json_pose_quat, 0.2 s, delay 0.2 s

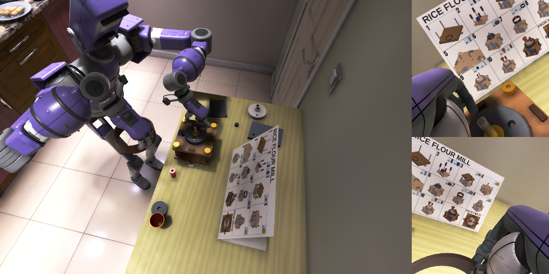R 460 -212 1178, 0 0 -100, 100 -6 0, 0, tips 14 40 124, 19 54 125, 4 51 126, -12 45 121. L 509 16 1014, 0 -15 -99, -98 -18 3, 21, tips 17 -22 106, 17 -73 107, 6 -44 74, -10 -41 66. Base. Camera 816 -452 1786, -27 48 -83, 86 50 1
{"right": {"position": [0.460, -0.212, 1.178], "rotation": [0.002, -0.729, -0.685, -0.001], "gripper": 0.000, "thumb": [0.014, 0.040, 0.124], "index": [0.019, 0.054, 0.125], "middle": [0.004, 0.051, 0.126], "ring": [-0.012, 0.045, 0.121]}, "left": {"position": [0.509, 0.016, 1.014], "rotation": [0.058, 0.765, -0.639, 0.049], "gripper": 0.021, "thumb": [0.017, -0.022, 0.106], "index": [0.017, -0.073, 0.107], "middle": [0.006, -0.044, 0.074], "ring": [-0.010, -0.041, 0.066]}, "base": [0.000, 0.000, 0.000]}

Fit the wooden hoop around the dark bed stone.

{"right": {"position": [0.480, -0.171, 1.163], "rotation": [0.002, -0.715, -0.699, -0.001], "thumb": [0.018, 0.069, 0.110], "index": [0.020, 0.035, 0.117], "middle": [0.004, 0.045, 0.122], "ring": [-0.012, 0.044, 0.119]}, "left": {"position": [0.495, 0.073, 1.078], "rotation": [0.040, 0.754, -0.655, 0.030], "index": [0.017, -0.072, 0.107], "middle": [0.006, -0.044, 0.073]}}
